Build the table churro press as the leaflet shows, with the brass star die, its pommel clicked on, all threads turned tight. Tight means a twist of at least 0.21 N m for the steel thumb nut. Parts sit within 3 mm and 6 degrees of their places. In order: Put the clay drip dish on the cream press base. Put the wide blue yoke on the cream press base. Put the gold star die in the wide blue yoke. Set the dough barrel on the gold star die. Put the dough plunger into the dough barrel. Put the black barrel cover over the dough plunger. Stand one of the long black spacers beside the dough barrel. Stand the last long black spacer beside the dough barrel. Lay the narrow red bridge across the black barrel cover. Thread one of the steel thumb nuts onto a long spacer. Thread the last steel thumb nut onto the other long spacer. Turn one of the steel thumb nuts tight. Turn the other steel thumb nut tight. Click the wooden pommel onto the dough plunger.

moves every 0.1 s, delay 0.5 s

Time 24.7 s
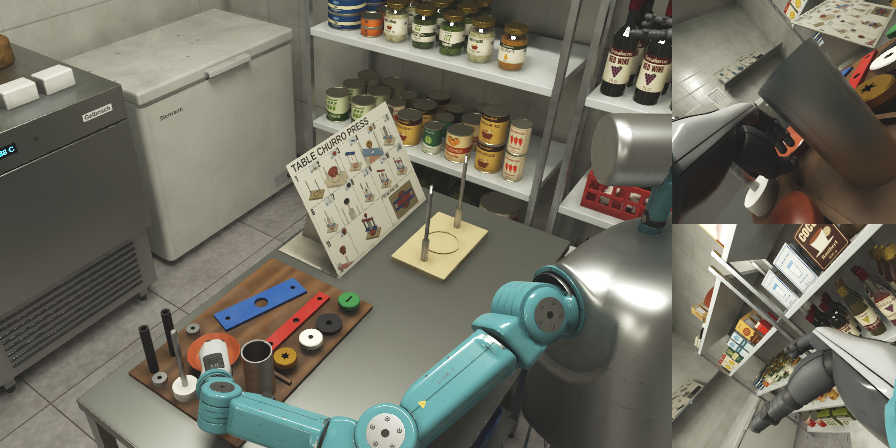C536 R665611580419497559559502581096t515488623i521606624m504606625e711678553 L443738457485588546527548417014t515468624i524438626m506439625e520702391

L500500500
Lt500503501
L500500499
Lt500502501
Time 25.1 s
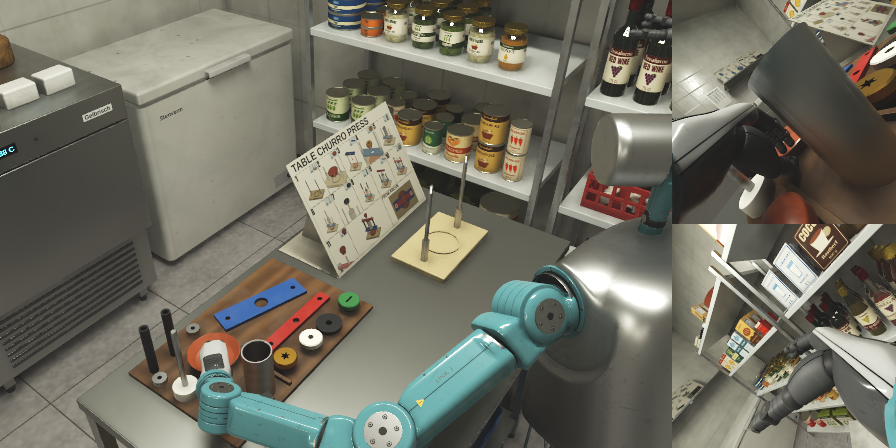C536 R665611580419497559559502581096t515488623i521606624m504606625e711678553 L442740458485587546527548417014t515467624i524438626m506439625e519703393

Lt500502501
L500501500
Lt500499501i500504500m500503500
Lt500496500i500506500m500505500
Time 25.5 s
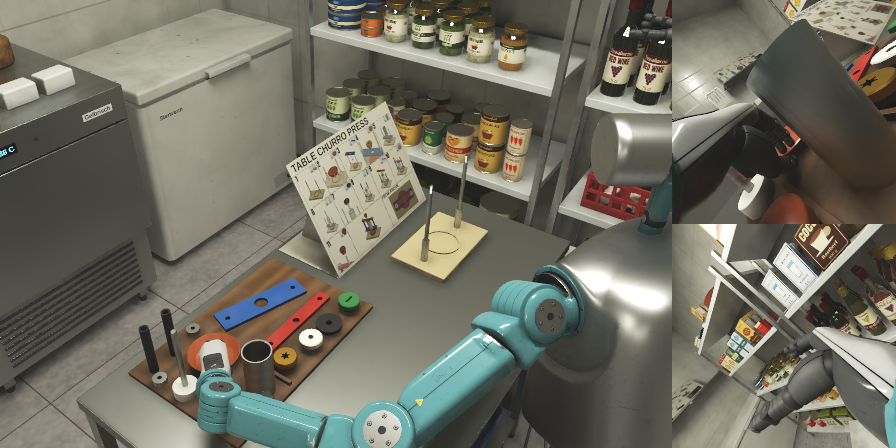C536 R665611580419497559559502581096t515488623i521606624m504606625e711678553 L442740459485588546527548417013t515467624i524438626m506439625e519703393

Lt500495500m500505500
L500501500t500494500i500506500m500505500
Li500506500m500505500
Lt500499499i500502499m500501499
Lt500492497i499504498m500503498
Lt501486494i498507496m500505496
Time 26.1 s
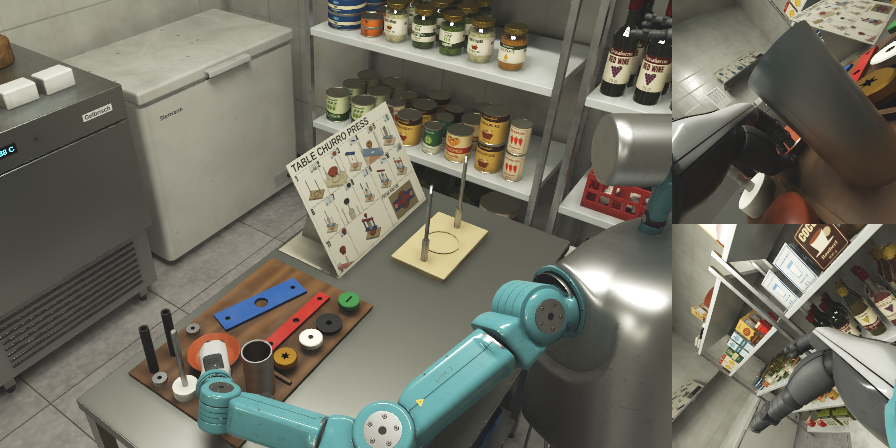C536 R665611580419497559559502581096t515488623i521606624m504606625e711678553 L442740458485588546527548417007t515464625i524442626m506442625e519703393

L500498500t502482493i498508496m499507496
L500489500t502484494
L501478501i498509497m499507497
L502466503
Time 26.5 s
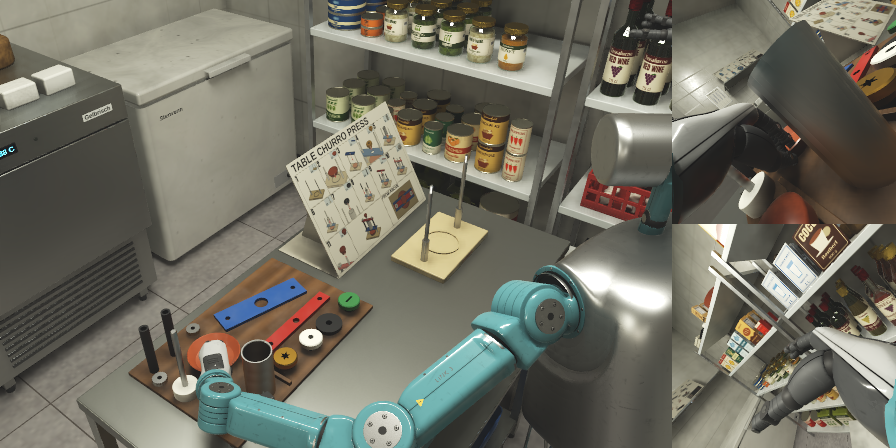C536 R665611580419497559559502581096t515488623i521606624m504606625e711678553 L442740458485588546527548417003t515463625i524445626m506445626e519703393

L504458507500501500500
L511459519500503500500
L520466529501504500500
L529475534501507500500
